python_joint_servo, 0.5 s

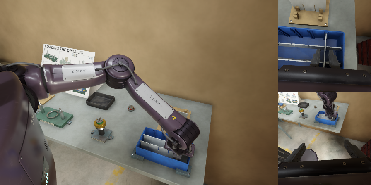R joints 37 126 -53 128 -13 55 -113, 363 -300 317, 26 78 -57, 95 -32 0, 110. L joints 90 2 -122 66 -73 -18 25, 597 111 55, 37 39 -84, 73 -69 0, 22. Torso joints 811. Base. Camera 243 -303 735, 30 76 -58, 93 -37 0
right.servo_j([0.650, 2.208, -0.920, 2.226, -0.227, 0.959, -1.968])
right.gripper.move(0.110)
left.servo_j([1.564, 0.038, -2.130, 1.160, -1.280, -0.314, 0.434])
left.gripper.move(0.022)
torso.move(0.811)
base.move(0.000, 0.000, 0.000)

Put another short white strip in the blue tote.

right.servo_j([0.651, 2.208, -0.919, 2.227, -0.227, 0.958, -1.968])
left.servo_j([1.682, 0.142, -2.096, 1.345, -1.283, -0.321, 0.350])
